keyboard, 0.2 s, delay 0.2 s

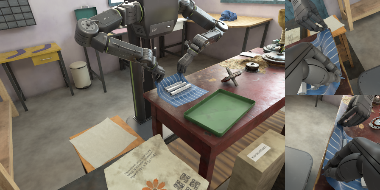R 45 473 954, -19 94 29, 92 6 39, 0, tips 12 35 105, 18 40 105, 4 42 107, -10 38 102, -23 40 92. L 197 473 1050, -19 94 28, 74 -5 67, 0, tips 11 -34 106, 18 -43 106, 3 -43 106, -11 -38 103, -24 -40 92. Base. Camera 1305, -4 52 85, 100 7 0

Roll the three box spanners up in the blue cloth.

R> d15 f7 s24 i2 j1 L> d15 f7 s24 i3 j1
